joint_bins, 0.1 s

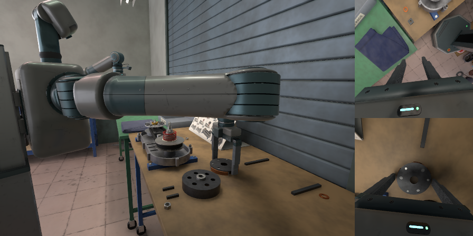R joints 95 66 -103 110 -91 81 -113, 544 -402 841, 0 0 -100, -39 -92 0, 128. L joints 98 64 -68 116 106 -114 3, 487 380 1065, 0 0 -100, -80 -60 0, 56. Torso joints 626. Base. Camera -74 -775 1188, 67 71 -21, 73 -69 -1

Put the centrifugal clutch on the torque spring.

128 128 128 128 128 128 128 255 128 128 128 128 128 128 128 111 128 128 128 128
